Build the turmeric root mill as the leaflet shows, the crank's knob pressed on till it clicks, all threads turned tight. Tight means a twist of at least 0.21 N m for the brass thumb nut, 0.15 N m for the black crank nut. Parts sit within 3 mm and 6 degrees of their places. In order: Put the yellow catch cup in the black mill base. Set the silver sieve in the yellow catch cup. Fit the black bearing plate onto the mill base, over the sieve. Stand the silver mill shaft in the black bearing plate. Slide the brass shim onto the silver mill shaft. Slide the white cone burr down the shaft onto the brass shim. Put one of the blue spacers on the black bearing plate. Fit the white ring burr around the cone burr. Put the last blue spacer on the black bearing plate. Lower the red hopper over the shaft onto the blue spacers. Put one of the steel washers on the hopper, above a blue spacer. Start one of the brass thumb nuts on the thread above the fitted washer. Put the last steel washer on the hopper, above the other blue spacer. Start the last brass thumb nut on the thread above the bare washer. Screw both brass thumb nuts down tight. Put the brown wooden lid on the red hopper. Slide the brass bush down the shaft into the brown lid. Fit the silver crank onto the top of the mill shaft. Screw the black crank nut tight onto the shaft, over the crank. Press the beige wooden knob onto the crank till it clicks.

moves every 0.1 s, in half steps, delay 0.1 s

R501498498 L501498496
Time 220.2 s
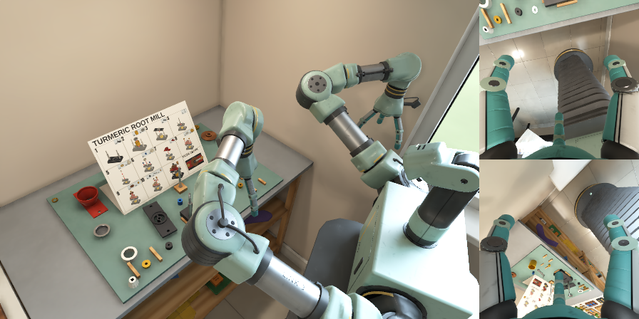C542 R634656468500600500456500410142t500418647i571541647m429541647e568612455 L513663399500600500544500590143t500582647i571459647m429459647e501615331

L495496491
L486494481
R501496496 L467502465
L448516446
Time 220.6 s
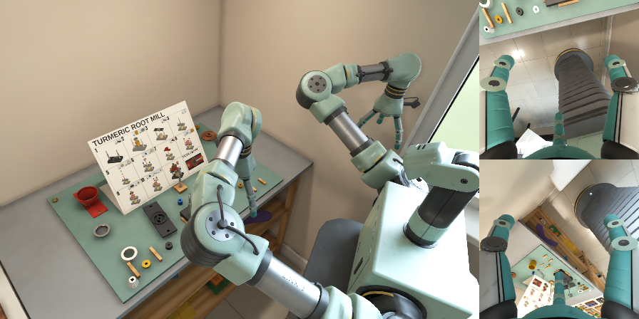C542 R634656468500600500456500410142t500418647i571541647m429541647e568612455 L512662398500600500544500590143t500582647i571459647m429459647e501615330

L428534429
L414546414
L414552414
L422548422
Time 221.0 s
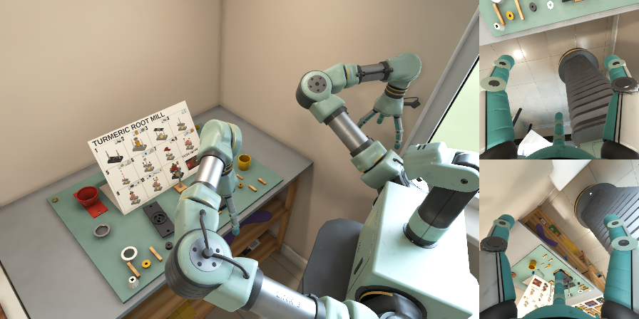C542 R634656467500600500456500410142t500418647i571541647m429541647e568612454 L499669386500600500544500590143t500582647i571459647m429459647e496618318

L440538440
L459526457
L476514475
L490504488
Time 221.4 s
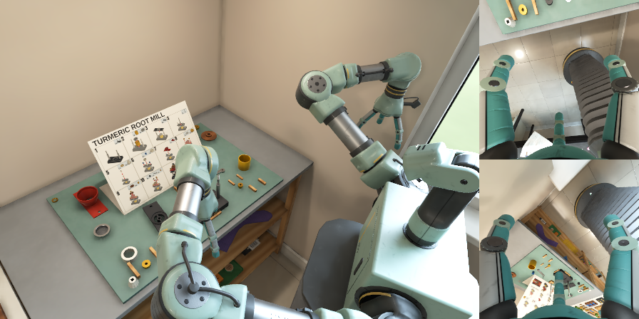C542 R634656467500600500456500410142t500418647i571541647m429541647e568612455 L489676376500600500544500590143t500582647i571459647m429459647e492623306

hold
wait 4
L503496495
L505494495
hold
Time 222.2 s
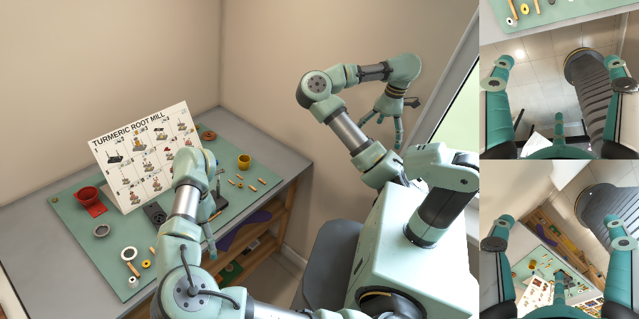C542 R634656468500600500456500410142t500418647i571541647m429541647e568612455 L488676375500600500544500590143t500582647i571459647m429459647e492624305

L503496497502500499500
L501498498
hold
B501501499
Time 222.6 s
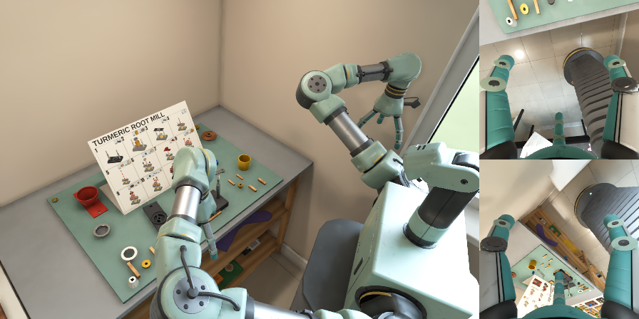C542 R634656468500600500456500410142t500418647i571541647m429541647e568612455 L488676375500600500544500590143t500582647i571459647m429459647e492624304

B504504495
B511511486
B519519475
B527526465
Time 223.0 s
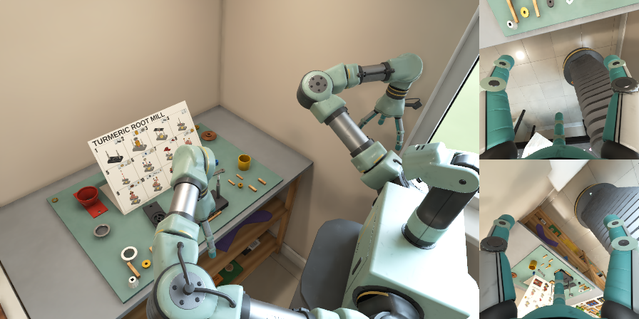C542 R635656466500600500454500411142t500418647i571541647m429541647e567612454 L487675377500600500546500589143t500582647i571459647m429459647e489624305

B534533457
B541538450
B546543443
B550546438
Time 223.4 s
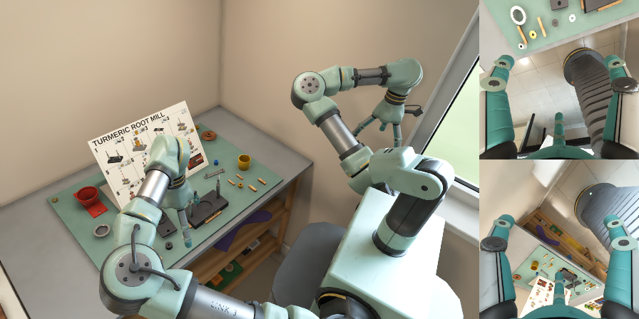C542 R629656456500600500443500418142t500418647i571541647m429541647e562612453 L472676386500600500556499583143t500582647i571459647m429459647e468624314

B553548434
B555549433
B555549433
B553549434
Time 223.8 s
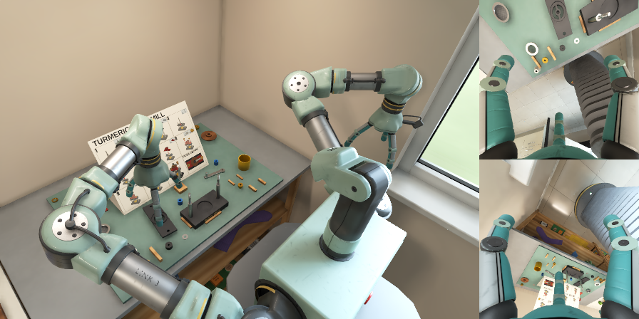C542 R622656444500600500429500429142t500418647i571541647m429541647e556612453 L454676404500600500570500571143t500582647i571459647m429459647e439624333

B551546437
B547543441
B542539448
B535534455
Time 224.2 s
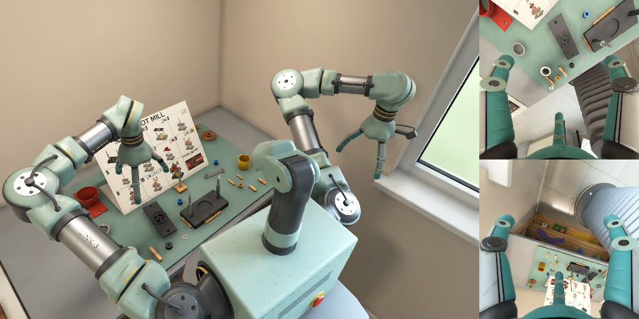C542 R613656434500600500418500442142t500418647i571541647m429541647e550612454 L440676423501600500582499558143t500582647i571459647m429459647e413624357

B528527464
B521520473
B513513483
hold
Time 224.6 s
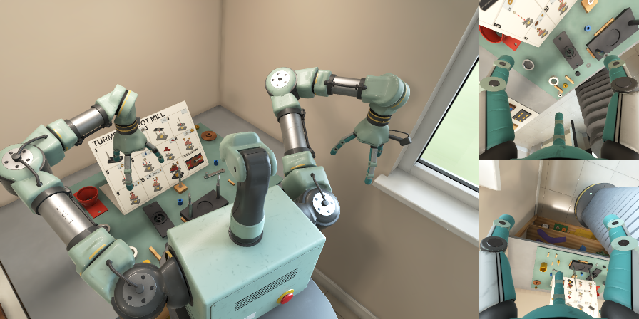C542 R607656429500600500413500450142t500418647i571541647m429541647e547612455 L434676434501600500587499550143t500582647i571459647m429459647e399624373

hold
hold
hold
hold
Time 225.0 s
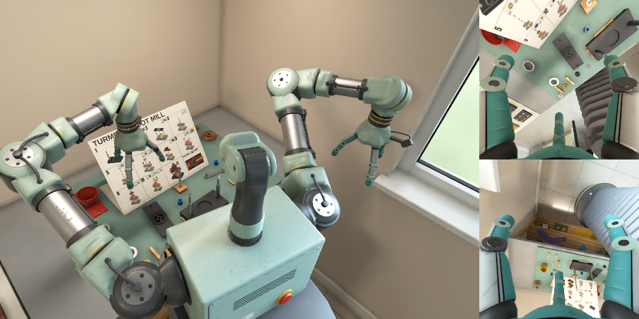C542 R608656428500600500413500451142t500418647i571541647m429541647e546612455 L436675435500600500587500549143t500582647i571459647m429459647e398624375

hold
hold
hold
hold
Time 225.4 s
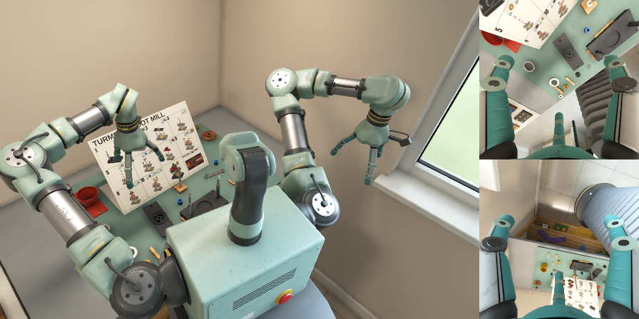C542 R607656429500600500413500451142t500418647i571541647m429541647e546612456 L435676435500600500587500549143t500582647i571459647m429459647e398624375

R503498495
hold
hold
hold
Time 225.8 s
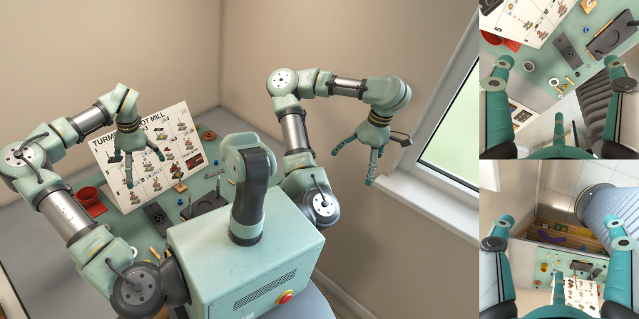C542 R608656429500600500413500451142t500418647i571541647m429541647e546612456 L435676435500600500587500549143t500582647i571459647m429459647e398624375

hold
R503496495499502498500
R507492494496504495500
R512490492493506491500
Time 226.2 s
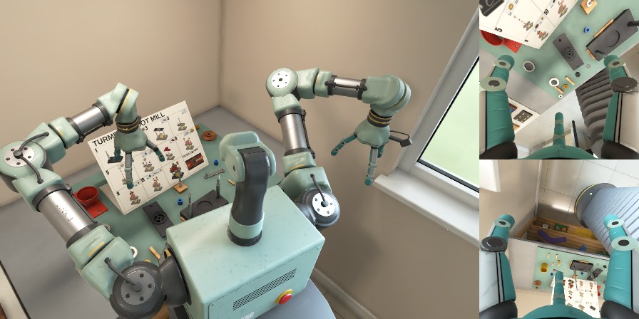C542 R608656429501600500413500451142t500418647i571541647m429541647e546612456 L435676435500600500587500549143t500582647i571459647m429459647e398624375

R516488491492508488500
R518486491492510486500
R522482490489512482500
R524476489486512479500e502552520
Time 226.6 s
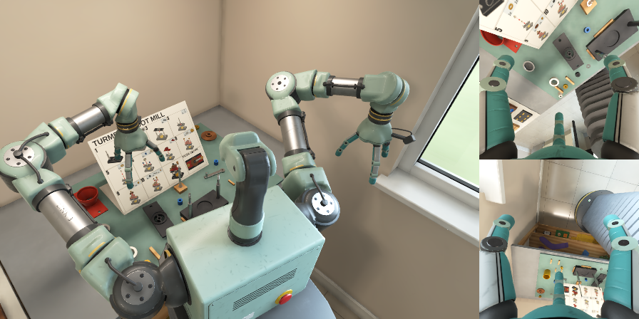C542 R611654428508600495410505456142t500418647i571541647m429541647e546615457 L435676435500600500587500549143t500582647i571459647m429459647e398624375

R526472489484514473500e505564524
R526468491483516469500
R527464492483518467500
R527458492480518464500
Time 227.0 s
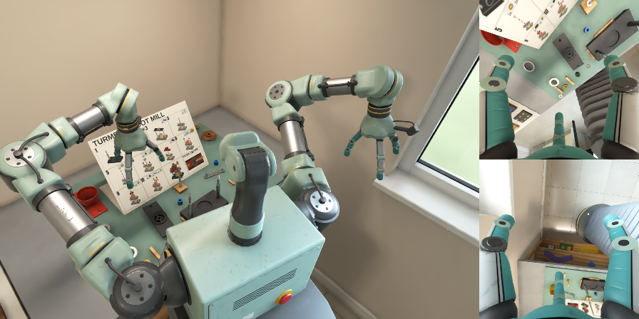C542 R616649426523596484408516463142t500418647i571541647m429541647e548625461 L435676435500600500587500549143t500582647i571459647m429459647e398624375

R525452493478518460500e514582519
R520446497475518457500e519590517
R515442502474520453500
R508436508473518449500
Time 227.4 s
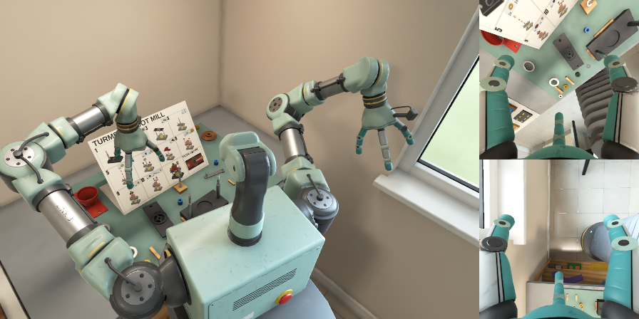C542 R621641425542585468411533470142t500418647i571541647m429541647e551637464 L435676435500600500587500549143t500582647i571459647m429459647e398624375

R502434516472518445500e524600506
R492432523471516442500e534606501
R482432532470514438500
R471434544469512434500
